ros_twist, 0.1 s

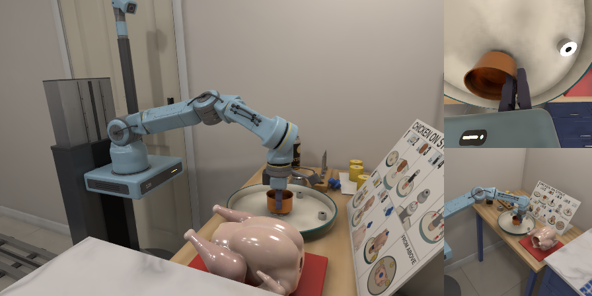R 735 -154 49, 0 0 -100, 16 -99 0, 4. Base. Camera 899 -835 401, -42 87 -26, 91 42 -5

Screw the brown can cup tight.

twist: {linear: {x: -0.008, y: -0.002, z: -0.005}, angular: {x: 0.03, y: 0.01, z: -0.24}}
gripper: {position: 0.000}
cmd_vel: {linear: {x: 0.000, y: 0.000}, angular: {z: 0.00}}
